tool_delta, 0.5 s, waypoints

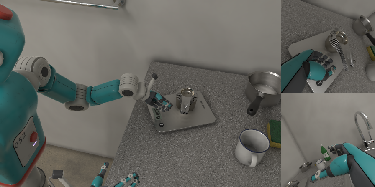R -44 518 309, 53 3 85, 83 -24 -51, 63, tips 10 -8 81, 14 69 82, 3 70 83, -8 70 80, -19 69 68. L 98 676 652, 82 33 -48, -19 -63 -75, 8, tips 11 -24 80, 14 -41 81, 2 -44 82, -8 -44 80, -19 -46 72. Camera 752, 0 69 73, 100 0 0

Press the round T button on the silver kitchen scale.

R500500500 L487510497512483537506t499506502i500498501m500501501r500500500l500500500
